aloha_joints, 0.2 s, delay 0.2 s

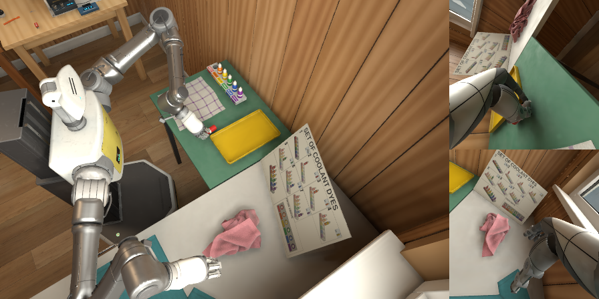R joints -21 83 67 124 96 -98 24, 377 -560 233, 0 0 -100, 100 0 0, 104, tips 9 -10 133, 25 112 135, 7 113 135, -11 113 131. L joints 98 53 -88 131 -131 57 -135, 495 29 19, 40 14 -90, -44 90 -6, 4, tips 16 -35 134, 17 -63 135, 7 -47 78, -11 -43 69. Torso joints 504. Base. Camera 444 -666 1154, 10 46 -88, 98 -22 0
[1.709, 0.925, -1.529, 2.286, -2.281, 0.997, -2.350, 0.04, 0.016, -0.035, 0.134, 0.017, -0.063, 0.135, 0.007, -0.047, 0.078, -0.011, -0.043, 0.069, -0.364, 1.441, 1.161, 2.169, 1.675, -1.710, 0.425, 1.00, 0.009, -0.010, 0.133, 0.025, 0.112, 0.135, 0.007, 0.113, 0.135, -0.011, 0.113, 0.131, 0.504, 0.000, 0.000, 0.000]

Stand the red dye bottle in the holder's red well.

[1.740, 0.951, -1.515, 2.286, -2.230, 0.981, -2.372, 0.00, 0.017, -0.046, 0.130, 0.018, -0.052, 0.132, 0.007, -0.047, 0.074, -0.011, -0.043, 0.065, -0.364, 1.440, 1.162, 2.170, 1.676, -1.711, 0.425, 1.00, 0.009, -0.010, 0.133, 0.025, 0.112, 0.135, 0.007, 0.113, 0.135, -0.011, 0.113, 0.131, 0.504, 0.000, 0.000, 0.000]
